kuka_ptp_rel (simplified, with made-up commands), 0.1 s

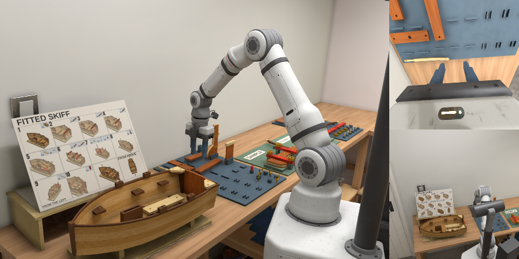R joints 30 33 101 0 45 -102, 529 -270 134, 0 0 -100, -95 32 0, 45. Torso joints 528. Camera 46 1097 698, 33 -89 -30, -93 -36 4

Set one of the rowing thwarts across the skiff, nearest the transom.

PTP_REL {A1 1.89, A2 2.26, A3 -2.70, A4 0.34, A5 0.78, A6 -2.80}
